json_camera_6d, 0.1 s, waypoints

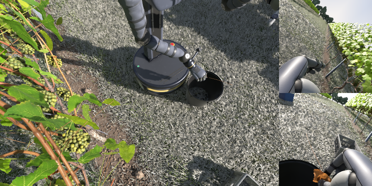R 453 -107 995, 49 39 78, 49 61 -62, 0, tips 16 41 123, 16 56 125, 6 44 69, -10 41 61, -21 40 55. L 447 -193 404, -44 88 -18, -87 -37 31, 96, tips 15 12 123, 21 -106 124, 4 -106 125, -13 -107 122, -28 -104 102. Camera 1321, -12 -39 -91
{"right": {"position": [0.453, -0.107, 0.995], "rotation": [0.719, -0.688, -0.104, 0.493, 0.610, -0.620], "gripper": 0.000, "thumb": [0.016, 0.041, 0.123], "index": [0.016, 0.056, 0.125], "middle": [0.006, 0.044, 0.069], "ring": [-0.010, 0.041, 0.061], "little": [-0.021, 0.040, 0.055]}, "left": {"position": [0.447, -0.193, 0.404], "rotation": [-0.208, -0.293, -0.933, -0.873, -0.375, 0.312], "gripper": 0.096, "thumb": [0.015, 0.012, 0.123], "index": [0.021, -0.106, 0.124], "middle": [0.004, -0.106, 0.125], "ring": [-0.013, -0.107, 0.122], "little": [-0.028, -0.104, 0.102]}}

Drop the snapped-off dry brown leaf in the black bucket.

{"right": {"position": [0.467, -0.114, 1.005], "rotation": [0.713, -0.699, -0.054, 0.533, 0.591, -0.606], "gripper": 0.000, "thumb": [0.017, 0.044, 0.123], "index": [0.016, 0.054, 0.124], "middle": [0.006, 0.044, 0.069], "ring": [-0.010, 0.040, 0.061], "little": [-0.021, 0.040, 0.055]}, "left": {"position": [0.447, -0.192, 0.404], "rotation": [-0.208, -0.293, -0.933, -0.873, -0.375, 0.313], "gripper": 0.096, "thumb": [0.015, 0.012, 0.123], "index": [0.021, -0.106, 0.124], "middle": [0.004, -0.106, 0.125], "ring": [-0.013, -0.107, 0.122], "little": [-0.028, -0.104, 0.102]}}
